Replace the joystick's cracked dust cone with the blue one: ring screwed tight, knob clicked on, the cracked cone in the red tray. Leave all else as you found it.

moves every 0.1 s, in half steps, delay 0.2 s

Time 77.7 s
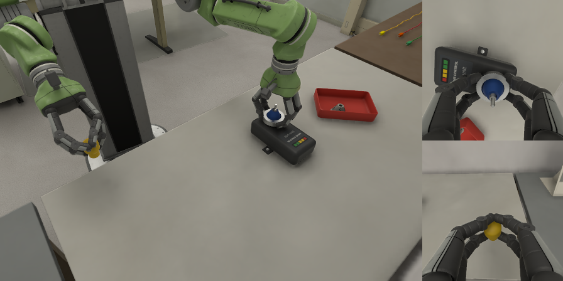C546 R439606346553559439424501435000t520498644i518507646m482514646r482486646e362586445 L543628394500600499428500569037t520527645i518473645m482472646r482528646e490565450

L502494503499620498500
L503494505500620500500
L503496505500618500500
L502494503499618498500
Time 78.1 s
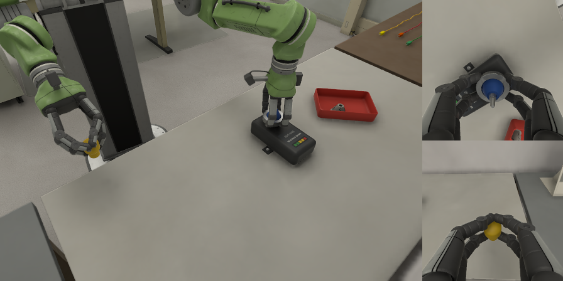C546 R439606346553559439424501435000t520498644i518507646m482514646r482486646e362586445 L543628394500600500519500598037t520526645i518473645m482472646r482528646e490568450

L502494503499618498500
L502494503502618499500i501543478m501545477r501455477
L502494503502618499500i501543478m501545477r501455476
L501494502499618498500
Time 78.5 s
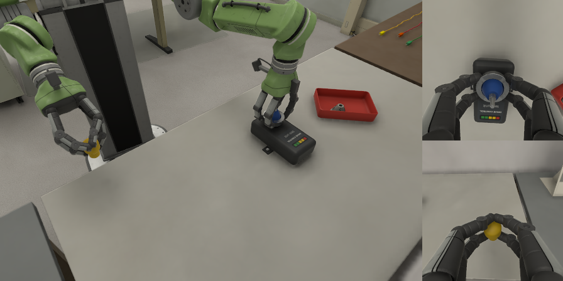C546 R439606346553559439424501435000t520498644i518507646m482514646r482486646e362586445 L543628394500600500582501557037t520526645i518473645m482472646r482528646e490570450

L501494502499618498500t498471487i501543478m501545477r501455476
L501494502499618498500i501543478m501545477r501455476
L501494502500618500500t499470487i501543478m501545477r501454476
L501494502500618500500i501543477m501545476r501454476
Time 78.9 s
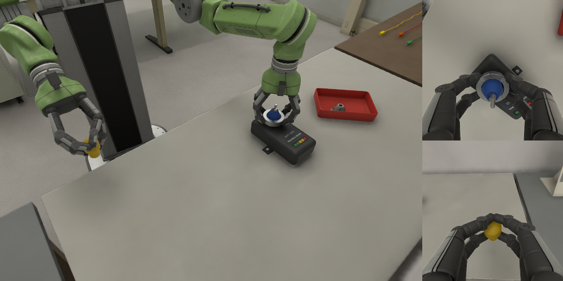C546 R440606346553559439424501435000t520498644i518507646m482514646r482486646e362586445 L544628394500600500596500473037t519526645i518473645m482472646r482528646e490572450

L501494502499618498500i501543477m501546476r501454476
L500494503499616498500i501543477m501545476r501454476
L500494503499590498500i502543478m502545477r501454476
L500494503499544498500i502543478m502545476r502454476
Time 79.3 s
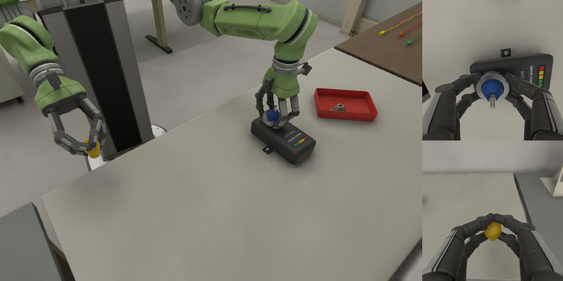C546 R440606346553559439424501435000t520498644i518507646m482514646r482486646e362586445 L544628394499600500540500408037t519526645i518474645m482472646r482528646e490574449

Li502543478m502545477r502454476
Li502543478m502545476r502454476
L500494503500500500500i502542478m502545477r502454476
Li502542478m502545477r502454476
